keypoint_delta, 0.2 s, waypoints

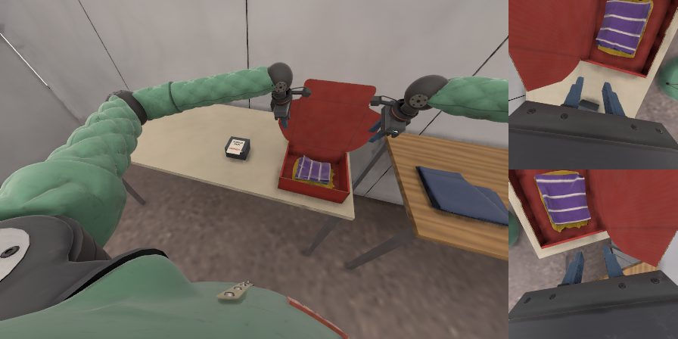R 454 407 528, -3 93 35, 28 -33 90, 36. L 134 410 625, 27 92 27, -26 34 -90, 35. Base. Head 17 49. Camera 717, 0 76 65, 100 0 0

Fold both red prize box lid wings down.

R526478523488501476489512479 L474487536515497470514507473 B500500500 E499500
